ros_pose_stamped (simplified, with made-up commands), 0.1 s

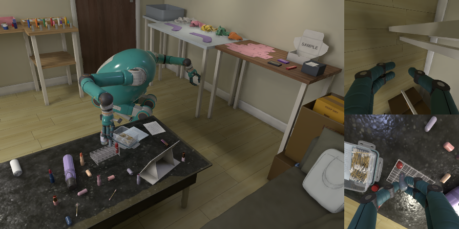R 99 -677 547, 3 -2 -100, -12 -99 2, 8, tips 0 -12 145, 12 14 147, -12 12 146. L 560 414 461, 46 19 -87, 67 56 48, 27, tips 0 23 145, 12 -21 146, -12 -21 146. Base. Camera 549 -1840 1438, -8 85 -51, 99 13 6
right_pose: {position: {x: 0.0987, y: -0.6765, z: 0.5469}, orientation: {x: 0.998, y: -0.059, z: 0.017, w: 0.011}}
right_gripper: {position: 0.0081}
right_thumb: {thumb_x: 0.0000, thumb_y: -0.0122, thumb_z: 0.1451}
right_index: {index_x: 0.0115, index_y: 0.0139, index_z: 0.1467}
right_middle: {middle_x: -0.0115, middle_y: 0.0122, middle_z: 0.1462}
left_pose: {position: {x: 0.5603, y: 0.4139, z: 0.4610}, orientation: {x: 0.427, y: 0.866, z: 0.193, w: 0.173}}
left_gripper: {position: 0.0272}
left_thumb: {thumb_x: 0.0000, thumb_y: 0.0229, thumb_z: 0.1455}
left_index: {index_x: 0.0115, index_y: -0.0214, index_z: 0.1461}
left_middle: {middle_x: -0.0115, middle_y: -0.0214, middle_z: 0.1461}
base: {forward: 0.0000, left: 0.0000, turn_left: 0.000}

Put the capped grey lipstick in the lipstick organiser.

right_pose: {position: {x: 0.0995, y: -0.6762, z: 0.5444}, orientation: {x: 0.998, y: -0.060, z: 0.014, w: 0.010}}
right_gripper: {position: 0.0000}
right_thumb: {thumb_x: 0.0000, thumb_y: -0.0021, thumb_z: 0.1410}
right_index: {index_x: 0.0115, index_y: 0.0043, index_z: 0.1430}
right_middle: {middle_x: -0.0115, middle_y: 0.0045, middle_z: 0.1432}
left_gripper: {position: 0.0279}
left_thumb: {thumb_x: 0.0000, thumb_y: 0.0236, thumb_z: 0.1449}
left_index: {index_x: 0.0115, index_y: -0.0217, index_z: 0.1462}
left_middle: {middle_x: -0.0115, middle_y: -0.0217, middle_z: 0.1462}
base: {forward: 0.0000, left: -0.0001, turn_left: 0.000}
